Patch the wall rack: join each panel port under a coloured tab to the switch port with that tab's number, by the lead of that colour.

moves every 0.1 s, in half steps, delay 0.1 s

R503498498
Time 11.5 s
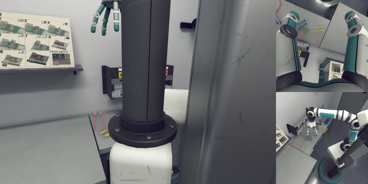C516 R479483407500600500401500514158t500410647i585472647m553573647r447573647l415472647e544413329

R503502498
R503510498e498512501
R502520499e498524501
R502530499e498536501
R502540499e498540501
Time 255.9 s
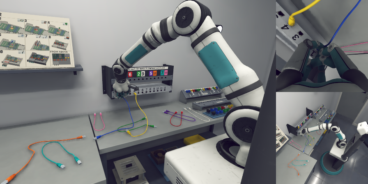C516 R476574476496583556403511477000t500493640i486504615m506506638r494504635l520507590e545478378

hold
hold
hold
hold
hold
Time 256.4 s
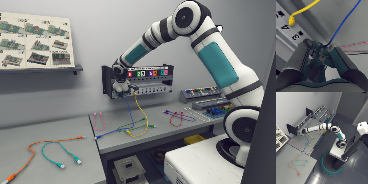C516 R476574477497583556403512477000t500494640i486504615m506507638r494504635l520507590e545478378

hold
R497498507
hold
hold
hold
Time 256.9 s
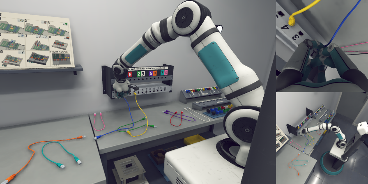C516 R476574477497583556403512477000t500493640i486504615m506506637r494503635l520507590e545478379

R496496508
R494496509
R493496512
R492496513
R491496516504498502500
R490496517
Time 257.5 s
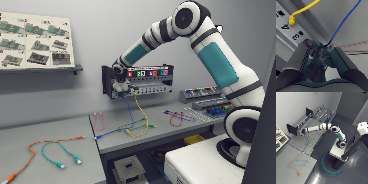C516 R476574477497583556403512477000t500493640i486504615m507506637r494504635l520507590e545478379

R490496517
R490496517502498503500
R490496517505498504500
R490496517
hold
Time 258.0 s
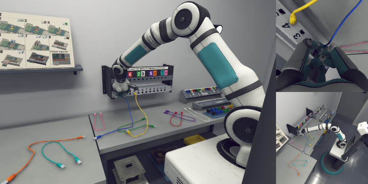C516 R476574478496582558403511478000t500493641i486504615m508505637r494503635l520507590e544479379

hold
hold
hold
hold
hold
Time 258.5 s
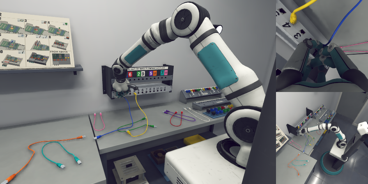C516 R476573479496582558403511478000t500492641i486504615m508505637r495503634l520507590e544479380

hold
R494498509
R496498505501498502500
R498498501
R501498497
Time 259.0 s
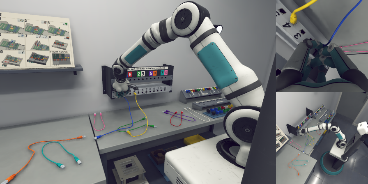C516 R476573479496582558403511478000t500492641i486504615m508505637r495503634l520507590e545478379

R503498493500500500500
R505498489
hold
hold
hold
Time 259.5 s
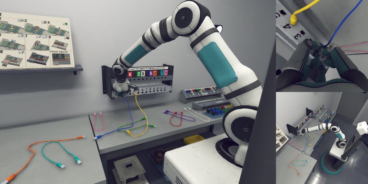C516 R476573478497581558403511478000t500494640i486504615m506507637r494504635l520507590e545478378

hold
hold
Rt500501496m503504500r505497500
Rt500489502m507509505r501503503
Rm508510507r501503504
Rt500489502m500502503r499505504
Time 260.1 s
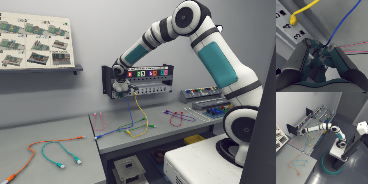C516 R476573478496581558403511478002t500491640i486504615m508510638r495503636l520507590e545477378

Rt500493501m497497501r498503504
Rt500497499m496496500r498503504
Rt500500498m498498501r499503504
Rt500502498m500500502r499504504
Rt500503497m501501502r498505504
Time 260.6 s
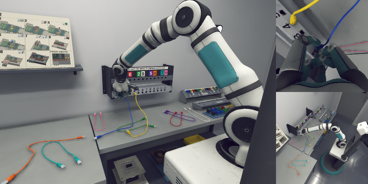C516 R476573477496581558403511478013t500481641i486504615m509512643r494508641l520507590e545477378

Rt500503497m501502503r497506505
Rr496507505
Rr494508505
R503498501r492508505
R506488494497500499500m500499500r497502502
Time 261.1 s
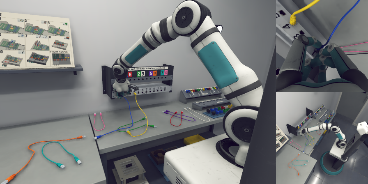C516 R476573477496582558403511478017t500484637i486504615m510514647r491514646l520507590e545477378

R508478487r499498501
R510472486497500499500r502495499
R514472481494498499500t500500501r502497499
R531476471490496500500
R548480460488494501500t500499501r501500499
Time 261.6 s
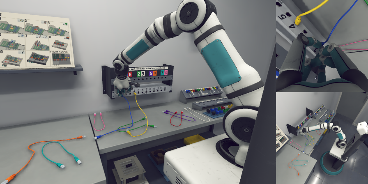C516 R478568474497584554403511477016t500484638i486504615m510513647r490513647l520507590e548475376

R561484451487492502500t500499501
R566488448484490501500t500499501
R569488448484490501500t500499502
R569490448484490501500
R571490447482490502500t500499502
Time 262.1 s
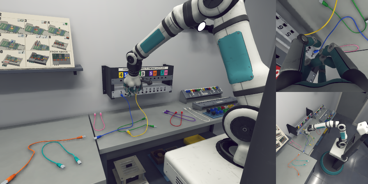C516 R495565461491590543406506468017t500483640i486504615m510513647r491513647l520507590e561467366

R571490447481490501500t500499502
R569490448483490500500t500498502
R564492452486490500500t500499501
R542494469490494500500t500501498
Rt500500498
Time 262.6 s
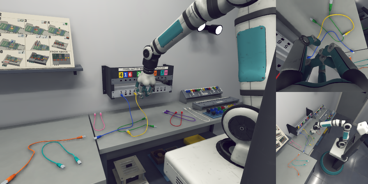C516 R512563447487595529409500458018t500481642i486504615m510513647r491513647l520507590e574462355

R502498499
Rt500501498
R504498499498504501500t500515492i512496515m492489488r508489488l489496529
R515500504494524506500t500511493i566479538m496495490r504495490l438479562
R526502509491546511500t500504494i624460513m499499491r500499491l375459543
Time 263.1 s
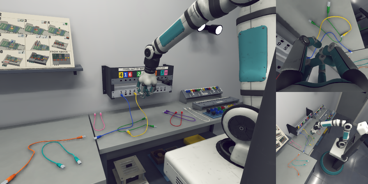C516 R513563447488595527408499461005t500489636i491502624m507508642r494508642l519507600e575462354

R531502510490556514500t500495498m502505494r497502492l381461522
R534502511493560514500t500494497m504507497r496506497
R533502509493560514500t500493499m504506497r496506497
R531502510493558514500i510497492l488496491
R531502510492558513500t500497500m501502498l490496492
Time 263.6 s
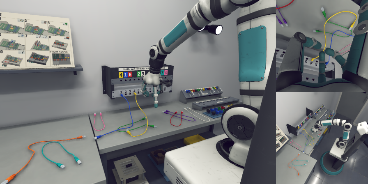C516 R520564450489596525402485513019t500483633i609464632m511514634r489515634l397467637e576462355

R533502509492558513500t500499500
R533502509493558514500
R533502509493558514500l498499498
R531502510492560513500l499500499
R530504509492560513500
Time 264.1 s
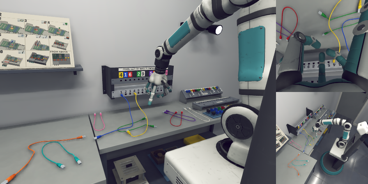C516 R527565452490597524422477558022t500481633i613463629m511515632r489516633l388463630e576462355

R530502509493558512500
R531502510493558512500
R531502510493558512500
R531502510493560512500
R531502510493560512500
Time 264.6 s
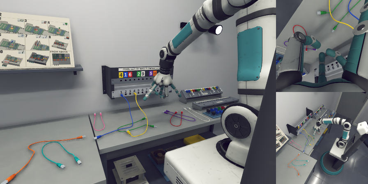C516 R536566455492597522472477593022t500481633i613463629m511515632r489516633l387463629e577462357

R531502510493558512500
R533502509496558512500
R530502509496556512500
R519500504497536507500
hold
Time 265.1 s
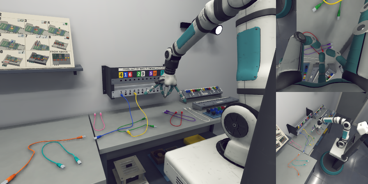C516 R543567458493597521522481596022t500481633i613463629m511515632r489516633l387463629e578462358

hold
hold
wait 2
Ri501500499l503501502
Ri491503508l516505512
Rl518506513
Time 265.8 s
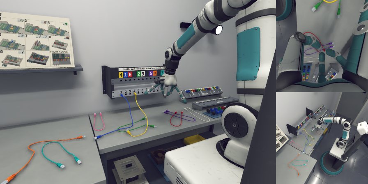C516 R544567458493598521527482594022t500481633i613463629m511515632r489516633l389464631e578462358

Ri493502506l518506512
Ri497501502l519506510
Rl520506509
Ri501500499l520506507
Ri504499497l520507506
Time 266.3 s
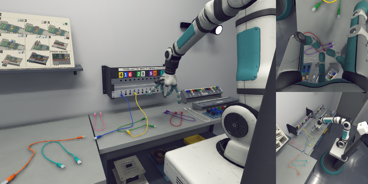C516 R543567458493598521527482594022t500481633i601467639m511515632r489516633l418473648e578462358

Rl521507504
Rl521507503
Ri503499498l521507501
Rl521507500
Ri503499497l520507498
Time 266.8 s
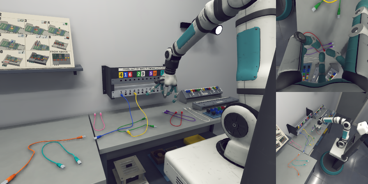C516 R543567458493598521527482594022t500481633i604466637m511515632r489516633l449483654e578462358

Ri492503505l520507497
Ri488504508l520506495
Ri481506511l519506494
Ri481506510l519506492
Ri480506508l518506491
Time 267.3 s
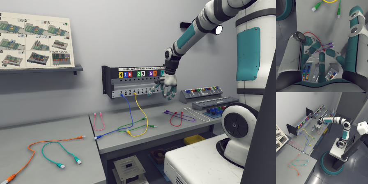C516 R543567458493598521527482594022t500482633i594469643m511515632r489516633l475492649e578462358

Ri480507507l517506490
Ri479507505l516505489
Ri479507504l515505488
Ri479507502l514504487
Ri479507501l513504486
